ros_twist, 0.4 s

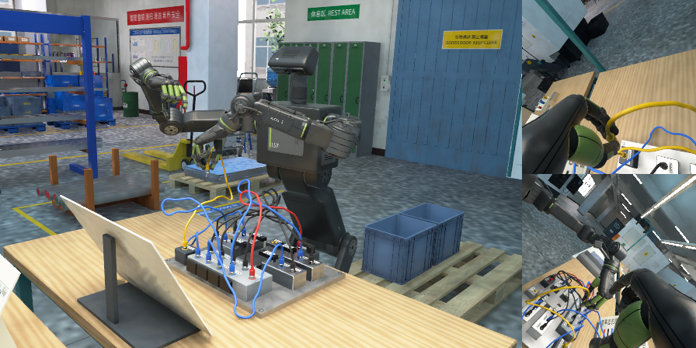R 476 -185 451, 13 45 -89, -5 89 44, 48, tips 14 3 124, 15 90 125, 6 43 75, -10 40 66, -21 39 59. L 517 3 301, -2 -5 -100, -49 87 -4, 6, tips 15 -36 124, 23 -56 125, 6 -58 124, -10 -43 56, -22 -42 51. Base. Camera 1553 1011 612, -77 -60 -23, -62 79 3

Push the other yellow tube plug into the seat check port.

right_twist: {linear: {x: -0.036, y: -0.117, z: -0.032}, angular: {x: -0.18, y: 0.11, z: -0.44}}
right_gripper: {position: 0.048}
right_thumb: {thumb_x: 0.000, thumb_y: 0.000, thumb_z: 0.000}
right_index: {index_x: 0.000, index_y: 0.000, index_z: 0.000}
right_middle: {middle_x: 0.000, middle_y: 0.000, middle_z: 0.000}
right_ring: {ring_x: 0.000, ring_y: 0.000, ring_z: 0.000}
right_little: {little_x: 0.000, little_y: 0.000, little_z: 0.000}
left_twist: {linear: {x: -0.156, y: 0.031, z: -0.033}, angular: {x: -0.07, y: 0.08, z: 0.13}}
left_gripper: {position: 0.000}
left_thumb: {thumb_x: 0.000, thumb_y: 0.000, thumb_z: 0.000}
left_index: {index_x: 0.000, index_y: 0.000, index_z: 0.000}
left_middle: {middle_x: 0.000, middle_y: 0.000, middle_z: 0.000}
left_ring: {ring_x: 0.000, ring_y: 0.000, ring_z: 0.000}
left_little: {little_x: 0.000, little_y: 0.000, little_z: 0.000}
cmd_vel: {linear: {x: 0.000, y: 0.000}, angular: {z: 0.000}}
